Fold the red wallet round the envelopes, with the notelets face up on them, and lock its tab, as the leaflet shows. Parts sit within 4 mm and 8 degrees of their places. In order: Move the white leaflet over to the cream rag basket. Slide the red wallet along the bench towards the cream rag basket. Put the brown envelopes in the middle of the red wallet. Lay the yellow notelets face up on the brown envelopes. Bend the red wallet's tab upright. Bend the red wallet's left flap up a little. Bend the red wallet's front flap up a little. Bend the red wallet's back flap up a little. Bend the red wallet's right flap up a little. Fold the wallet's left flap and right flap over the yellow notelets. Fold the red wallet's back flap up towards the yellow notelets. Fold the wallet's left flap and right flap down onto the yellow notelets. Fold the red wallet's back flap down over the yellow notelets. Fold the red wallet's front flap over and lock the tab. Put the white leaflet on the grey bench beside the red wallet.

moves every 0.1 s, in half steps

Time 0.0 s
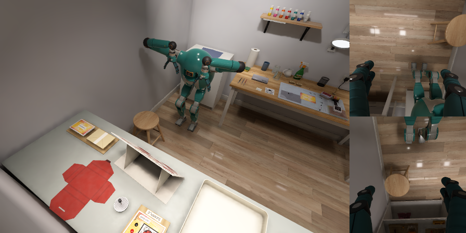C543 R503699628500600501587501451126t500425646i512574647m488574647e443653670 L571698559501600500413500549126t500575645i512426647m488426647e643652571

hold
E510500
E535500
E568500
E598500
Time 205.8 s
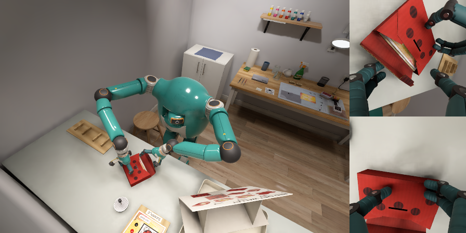C543 R444735381501600498431502572060t500461638i512537638m488538638e408649442 L476728393440579512422439517088t500554646i512448647m488448647e571649356

Ri500500501m500500503 L490492497497514490500e463450509
L488490497497518488500e459440513
L486488495497522488500e463454513
L485488493497524492500i500503500e473470510
L485490493497524494500
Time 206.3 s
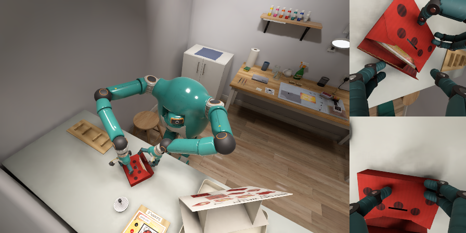C543 R444735381501600498431502572059t500461637i512538638m488538638e408649442 L473725392451585519421447531088t500554646i512449647m488448647e562637359

L483492491498524496500i500502500
L483492489500524498500
L485494489500524500500i500501500
Rm500501503 L483498489500520502500
L483502489500516502500i500500501
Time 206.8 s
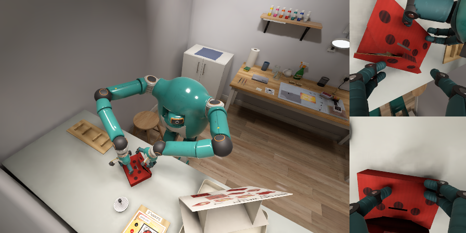C543 R444735381501600498431502572059t500461637i512538638m488538638e408649442 L469723390457586528428449547088t500554646i512450647m488448647e560642358

L485502491500510500500i500499500
L487502491
L491502493500502500500i500499500
L492504495
Ri500500499 L494504496i500499500
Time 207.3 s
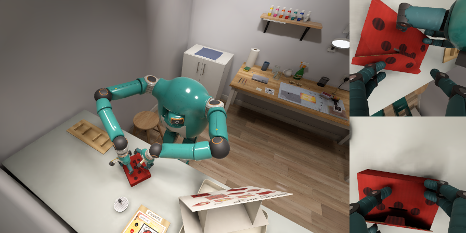C543 R444735381501600498431502572060t500461638i512538638m488538638e408649442 L466723388459586530431449551088t500554646i512449647m488448647e558645358

Li500499500
hold
hold
R500518500 Li500498500
Ri500500501 L498504498
R498518498
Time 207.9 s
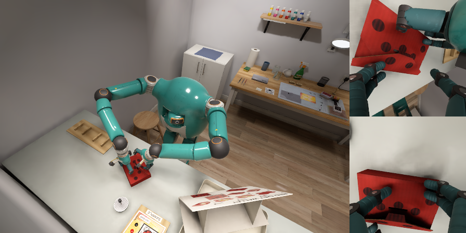C543 R444735381501600498431502572059t500461638i512538638m488538638e408649441 L466723388459586530431449551088t500554646i512449647m488448647e558645358

R496518498 L500506498
L500506500
R494518498 L500506500
L498506500i500497500
L498506498
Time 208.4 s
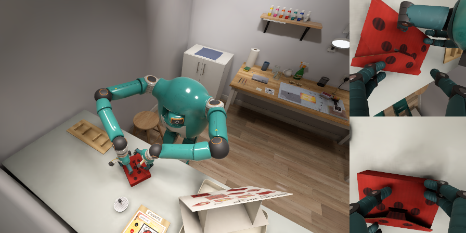C543 R443735381502600499431502572059t500461637i512538638m488538638e408649442 L466724388459586530431449551088t500554646i512449647m488448647e558645358

R496518498
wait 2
Rm500502503
Li500496499
hold
L500504500
L502504500
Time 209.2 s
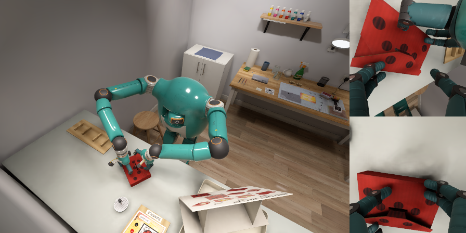C543 R443735380502600498431502572060t500461638i512538639m488538638e408649442 L466725388459586530431449551088t500554646i512448646m488448647e558645358

hold
L500504498
L500504500
Li500496500
hold
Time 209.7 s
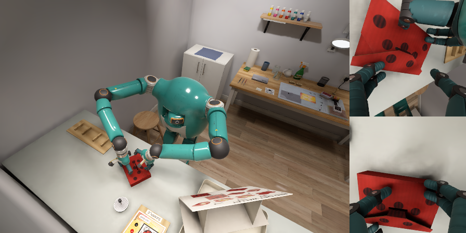C543 R443735380502600498431502572060t500461638i512538639m488538638e408649441 L466725388459586530431449551089t500554646i512448646m488448647e558645358

Li500497501
hold
hold
hold
hold
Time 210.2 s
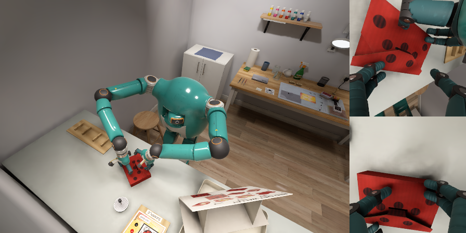C543 R443735380502600498431502572060t500461638i512538639m488538638e408649441 L466725388459586530431449551089t500554646i512448647m488448647e558645358

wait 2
R496518498
hold
R496518498 L498504498
L498506498
Li500497499
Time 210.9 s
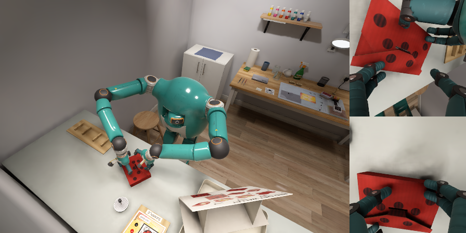C543 R442735380502600498431502572060t500461638i512538639m488538638e408649441 L466725388459586530431449551089t500554646i512448647m488448647e558646358

L498508498
hold
L498506498
Li500497500
hold
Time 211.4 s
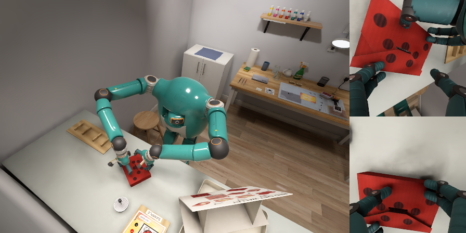C543 R442735380502600498431502572060t500461638i512538639m488538638e408649441 L466726388459586530431449551089t500554646i512448646m488448647e558646358

hold
R500518500m500502503
hold
R502518502
R504518504
